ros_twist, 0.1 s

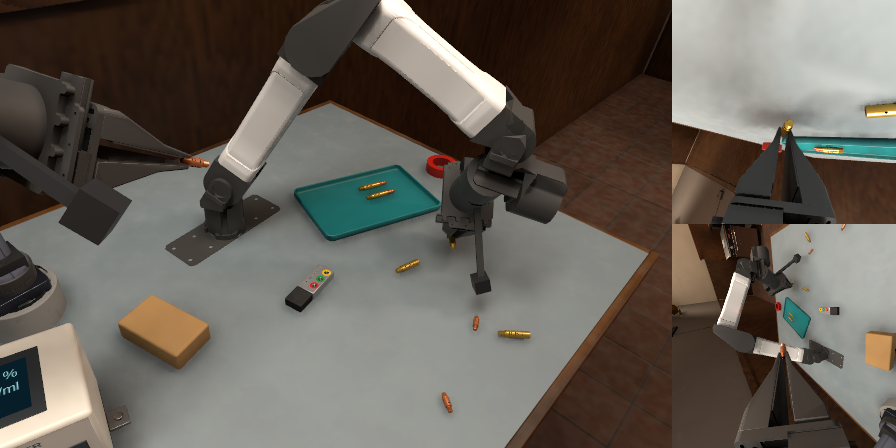R 286 80 321, 1 86 -50, 10 -50 -86, 5. L 368 512 23, -37 54 -75, -83 -55 2, 9. Camera 584 -111 527, -46 64 -62, 79 62 5

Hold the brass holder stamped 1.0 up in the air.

right_twist: {linear: {x: 0.000, y: 0.000, z: 0.000}, angular: {x: 0.00, y: 0.00, z: 0.00}}
right_gripper: {position: 0.001}
left_twist: {linear: {x: 0.044, y: -0.084, z: 0.130}, angular: {x: -0.25, y: -0.22, z: -0.49}}
left_gripper: {position: 0.004}
